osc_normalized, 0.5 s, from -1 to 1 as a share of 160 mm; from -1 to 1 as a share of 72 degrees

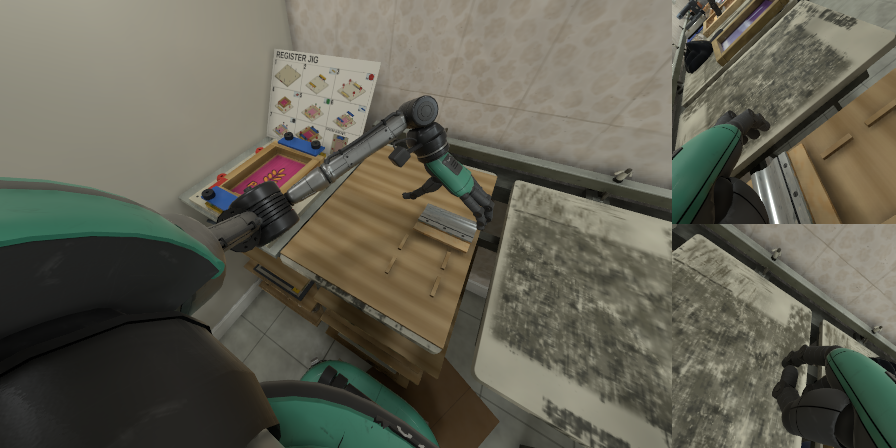R 411 -339 968, 0 0 -100, 98 -17 0, 0, tips 33 78 95, 29 110 121, 5 40 64, -10 38 58, -22 38 55. L 512 71 887, 0 -1 -100, 5 100 -1, 96, tips 15 36 106, 21 -129 107, 4 -130 108, -13 -131 104, -30 -124 84. Base. Head 33 44. Camera 110 67 1277, 51 38 -77, 54 -84 -5

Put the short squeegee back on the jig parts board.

[0.000, 0.000, 0.000, 0.000, 0.000, 0.000, 1.00, 0.000, 0.000, 0.000, 0.000, 0.000, 0.000, 0.000, 0.000, 0.000, 0.000, 0.000, 0.000, 0.000, 0.000, 0.000, -0.274, 0.209, 0.310, 0.000, 0.000, 0.000, -1.00, 0.000, 0.000, 0.000, 0.000, 0.000, 0.000, 0.000, 0.000, 0.000, 0.000, 0.000, 0.000, 0.000, 0.000, 0.000, 0.000, 0.000, 0.000, 0.000, 0.000]
